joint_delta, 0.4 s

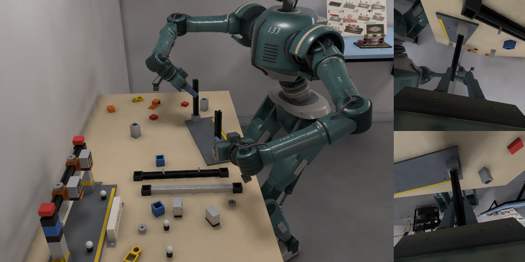R joints 90 31 -104 88 -50 98 62, 357 -122 144, -70 9 -71, -13 -99 0, 21. L joints 61 68 -81 82 -21 80 73, 417 261 149, -14 -96 -26, 99 -14 -1, 34. Torso joints 351. Base. Camera 863 1089 734, -34 -79 -51, -92 40 -1

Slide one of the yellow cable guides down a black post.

R501499501496501503499513 B500500500
